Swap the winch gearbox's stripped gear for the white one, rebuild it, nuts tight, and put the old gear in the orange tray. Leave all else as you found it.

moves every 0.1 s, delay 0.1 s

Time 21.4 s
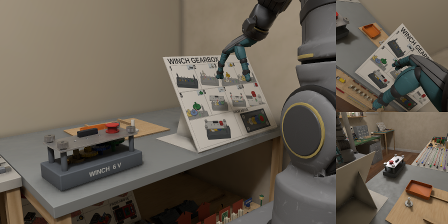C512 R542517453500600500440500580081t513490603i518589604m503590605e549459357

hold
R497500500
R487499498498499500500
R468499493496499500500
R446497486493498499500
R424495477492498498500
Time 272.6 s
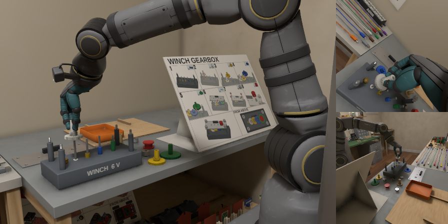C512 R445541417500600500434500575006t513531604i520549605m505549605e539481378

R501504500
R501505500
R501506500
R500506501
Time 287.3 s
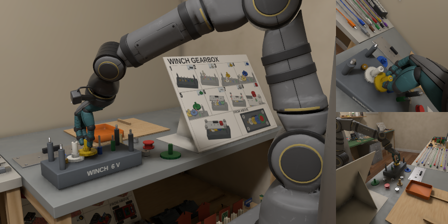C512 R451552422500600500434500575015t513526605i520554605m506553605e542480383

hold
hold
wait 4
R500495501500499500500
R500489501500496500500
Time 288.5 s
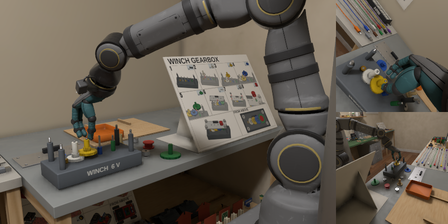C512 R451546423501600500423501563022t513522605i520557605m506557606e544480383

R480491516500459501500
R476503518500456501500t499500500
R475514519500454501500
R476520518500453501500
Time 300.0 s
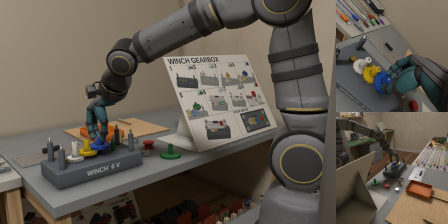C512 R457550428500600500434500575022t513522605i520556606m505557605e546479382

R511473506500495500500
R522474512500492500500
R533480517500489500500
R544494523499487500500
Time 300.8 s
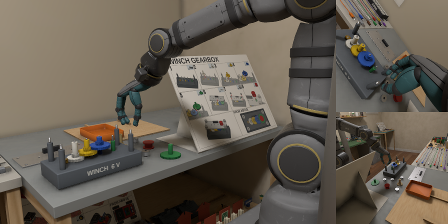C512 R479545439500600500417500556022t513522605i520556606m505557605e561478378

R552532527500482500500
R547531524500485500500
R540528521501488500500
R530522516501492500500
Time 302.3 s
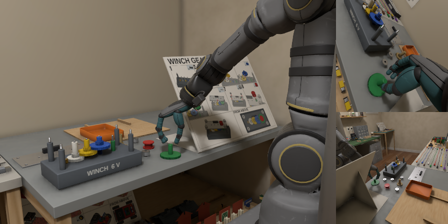C512 R500560450500600500407499537022t513522605i520556606m505557605e560479382

R500516500t500502500i500498500m500498500
R500515500t500506499i499497499m500498499
R500511500t500503500i500497500m500498500
hold
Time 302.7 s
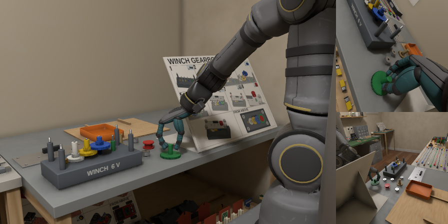C512 R500565450500600500407500537017t513525604i520554605m505555605e558479383

Rt500505499i500497500m500498500
Rt500501500i500499500m501500500
Rt500505499i500497499m500498499
R500500501t500501500i500498500m500498500
Rt500503500i500495500m500496500
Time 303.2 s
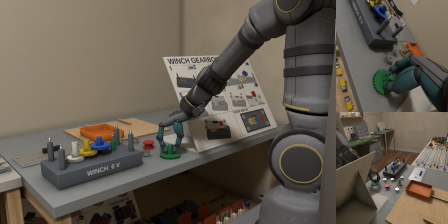C512 R500566450500600500407500537010t513529604i520551605m505553605e557479383

Rt500498500i500501500
Ri500501500m500496500
Rt500502499i499498499m500500499
Rt500505499i499496499
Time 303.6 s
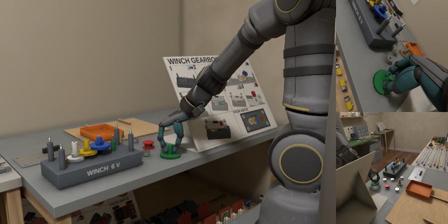C512 R500566450500600500407500537010t513528604i520551605m505549605e557479383

Rm500501500
hold
hold
hold
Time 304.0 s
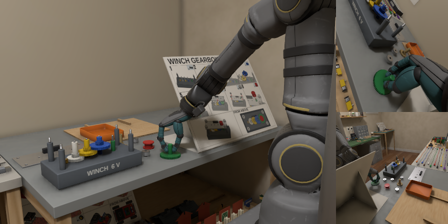C512 R500566450500600500407500537008t512530604i520550605m505551605e557479383

R500495500
R500489500
R497478499500502500500
R493468498500504500500
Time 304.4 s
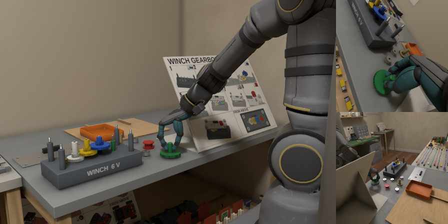C512 R500563450500600500407500537008t512530604i520550605m505551605e559479383

R483459494500508500500
R473454490500513500500
R463454486500516500500
R456457482500518500500t501503499i500496499m500499499
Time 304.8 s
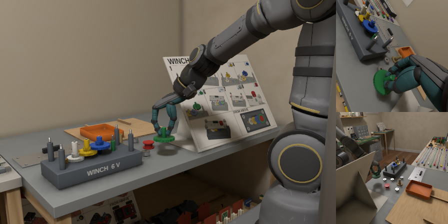C512 R495551447500600500411500545008t512530604i520550605m505551605e563479379

R450463480500519500500t501504499
R447469478500519500500t502505499m500498499
R446479478500519501500i499496499
R448489479500517501500
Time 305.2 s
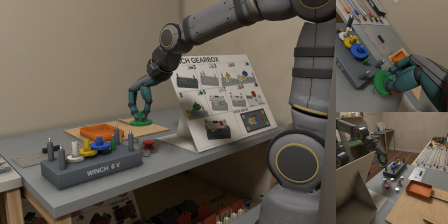C512 R479540441501600500422501562007t513530604i520549605m505550604e561478377

R456503482500514501500t501505498m500499500
R466513486499510501500t501506498
R479518492500507501500
R490517496
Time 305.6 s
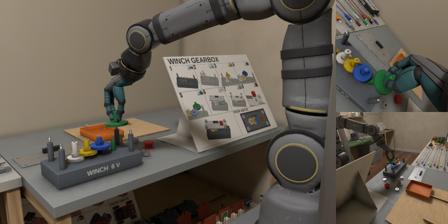C512 R466540435501600500432500573007t513530604i520549605m505550604e554478380

R496511499
hold
hold
hold
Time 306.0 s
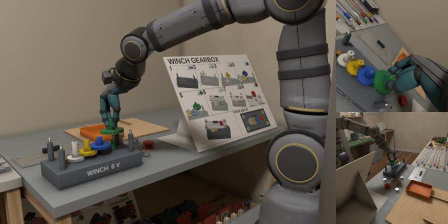C512 R464544434500600500434500575007t513530604i520549605m505550604e551479381

R501500501
hold
R501501501
R501503500
R500505500
R500506500
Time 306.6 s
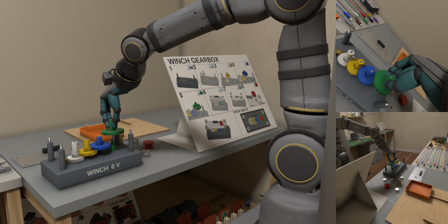C512 R464545434500600500434500575007t513530604i520549605m505550604e551479381

R500507501
R501507501
R501507501
R500506501
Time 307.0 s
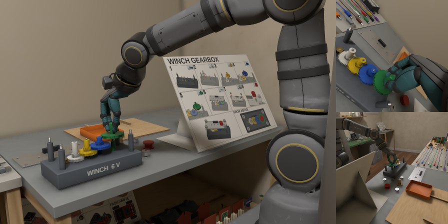C512 R464547434500600500434500575007t513530604i520549605m505550604e551479381

R500506501t502505499i499495498
R500506501
R500505500
hold
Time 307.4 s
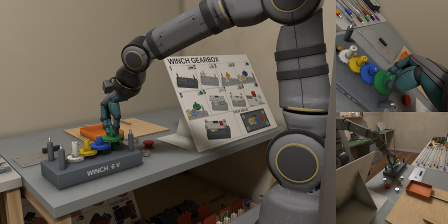C512 R464549434500600500434500575007t513530604i520549605m505550604e550479381

R500502500
hold
hold
hold
Rt501504499i499497499
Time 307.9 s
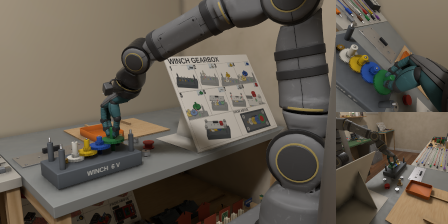C512 R464550434500600500434500575007t513530604i520549605m505550604e550479381

Rt500502500i500499500
Rt500499500i500501500m500501500
Rt500499500i500501500m500502500
Rt500498500i500502500m500503500
Rt500497500i500503500m500503500
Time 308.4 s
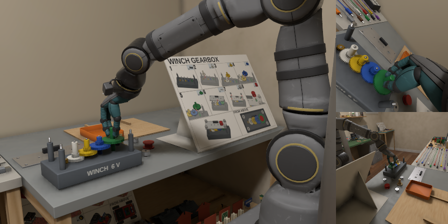C512 R464550434500600500434500575010t512528604i520550605m505551604e550479381

Rt500495500i500505500m500505500
Rt500495500i500505500m500503501
Rm500502501
hold
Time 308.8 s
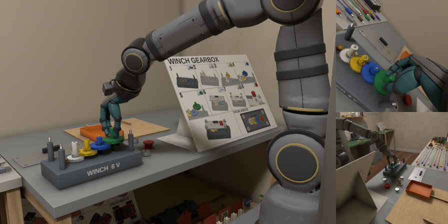C512 R464550434500600500434500575018t512524605i520555605m505555605e550479381

Rm500501500
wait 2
R500495501t500498500i500501500m500501500
R500489501
R500481501
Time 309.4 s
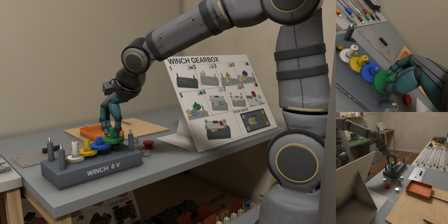C512 R464549434500600500434500575023t512521604i520557605m506557605e550479381

R498476502
R491478506
R481485511
R467497517
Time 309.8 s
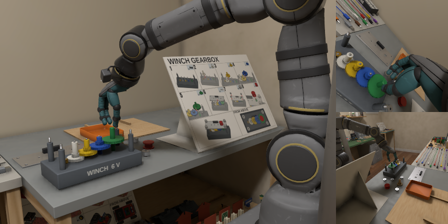C512 R463542435500600500434500575024t512521604i520557605m506557605e551479381

R456507523
R449516526500499500500
R446521528
R444525529500499501500e446530528
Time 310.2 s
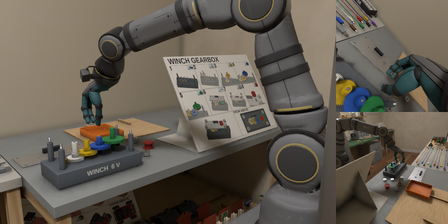C512 R449544441501600500433501575024t512521604i520557605m506557605e540482388

R444528529500499501500
R444529529
R446530528
R450528525501499501500
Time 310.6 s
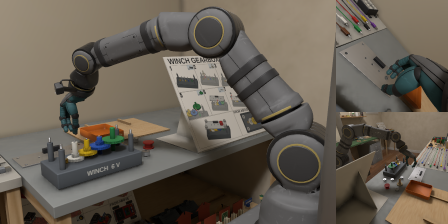C512 R429554451501600499433501574024t512521604i520557605m506557605e518496399

R457525522
R468519516
R478513511
R488507506
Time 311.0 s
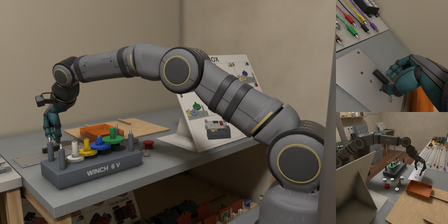C512 R417561457501600500432501574024t512521604i520557605m506557605e507512404

hold
R499501502
hold
hold
hold
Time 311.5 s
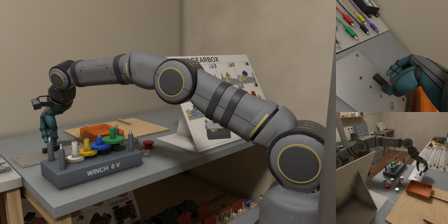C512 R416562457500600500432500573024t512521604i520557605m506557605e506515405

R500502500
R500506500
R500510500
R500512500t501504500i500497500m500497500
R500512500t501504499i500498499m500498499
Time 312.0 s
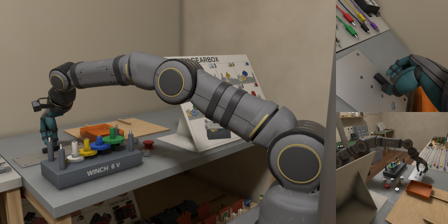C512 R415564457500600500432500573024t512521604i520557605m506557605e506515405

R501510500t501513497i499494499m500494498
R501507500t500502500i500499500m500499500
Rt501509498i499496499m500496499
Rt502516494i499492497m499492497
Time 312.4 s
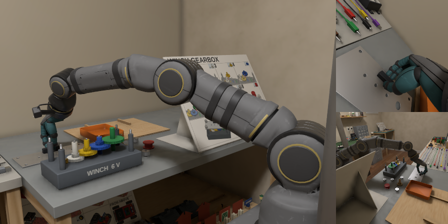C512 R415567457500600500432500573012t513528603i520553605m506553604e506515405

Rt502519492i499490497m499490496
Rt502519492i499490497m499490496
hold
Rt502520491i498489496m500490496
Rm500489496
Ri498488496
hold
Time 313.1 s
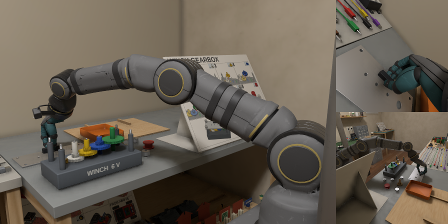C512 R415567457500600500432500573007t513531603i520550605m506550604e506515405

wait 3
R501495500
R501488500
R503476498
R507464495499500500500
R515454489
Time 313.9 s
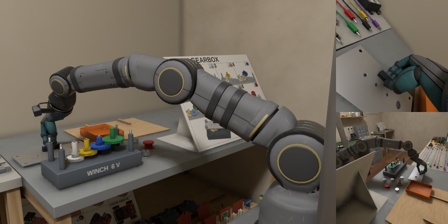C512 R416563457500600500432500573007t513531603i520550605m506550604e506513404

R523449482
R531449475499501499500
R537453470
R543460466498501499500
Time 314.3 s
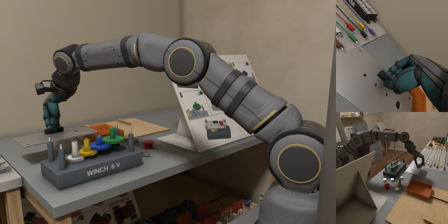C512 R423548451500600499432501574007t513531603i520550605m506550604e515499399

R546467463498501499500
R549475460498501498500
R550483459
R546494463
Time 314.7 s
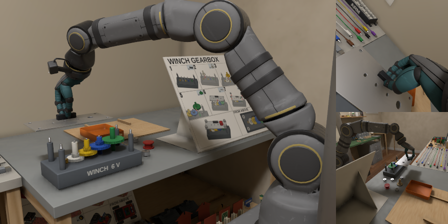C512 R435539441501600498433502574007t513531603i520550605m506550604e526488393

R539504469
R527511479
R515512487
R507509494
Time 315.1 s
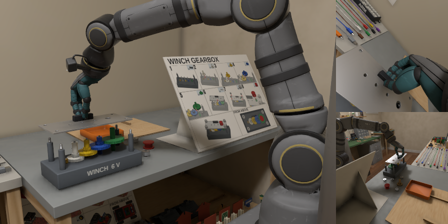C512 R449539430502600498433503574007t513531603i520550605m506550604e541481385

hold
hold
hold
hold
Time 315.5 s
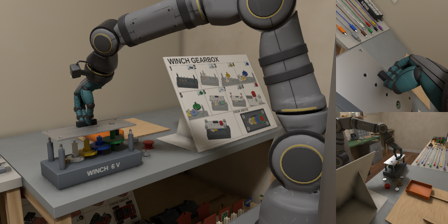C512 R450541429502600498433503574007t513531603i520550605m506550604e541481384

R501500501499501500500
hold
R501501501500502500500
R501501500
hold
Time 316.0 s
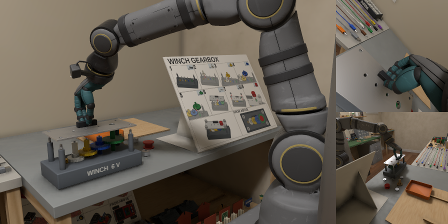C512 R450541429502600497434503575007t513531603i520550605m506550604e541481384

hold
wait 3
R500500501
hold
R500501501
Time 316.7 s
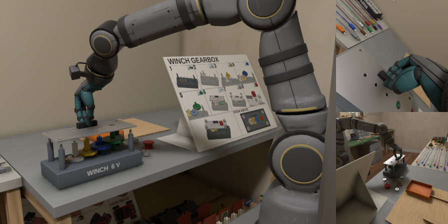C512 R450542429502600498435503576007t513531603i520550605m506550604e541481384

R501501501
R501503501
R501503501
R500503500
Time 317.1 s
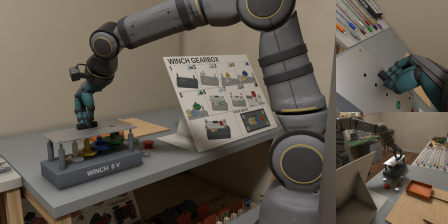C512 R450543429502600498435503576007t513531603i520550605m506550604e541481384

R500503500
R500503500
R501504501
R501504501
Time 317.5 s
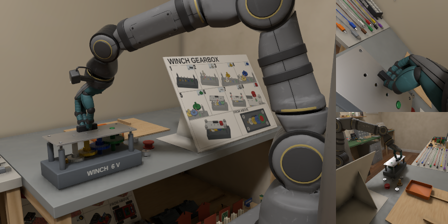C512 R450544429502600498435503576007t513531603i520550605m506550604e540481384

R501505501
R500505501
R500505501
R500504501501500500500
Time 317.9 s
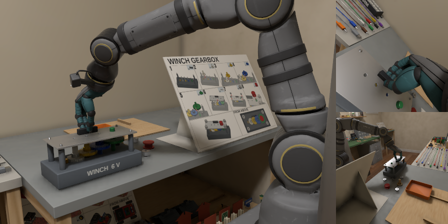C512 R450546429502600498435503576007t513531603i520550605m506550604e540481385

R501503500
hold
hold
hold
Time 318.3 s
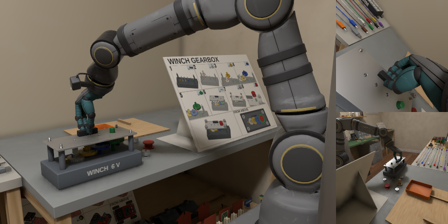C512 R450547429502600499435502576007t513531603i520550605m506550604e540481385

R500499501
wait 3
R500500501t503518492i498491496m499491495
Rt501508498i499496499m500496499
R501501501t500499500i500501500m500501500
Rt500499500
R501502500t500499500i500502500m500502500
Rt500498500i500502500m500502500
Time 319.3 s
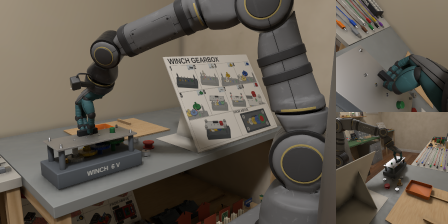C512 R450547429502600499435502576011t513528604i520552605m506552605e540481385

Rt500495500i500505500m500504500
Rt500494500i500507500m500506500
R500500501i501508501m500506501
Rt500497501i501507501m500505501
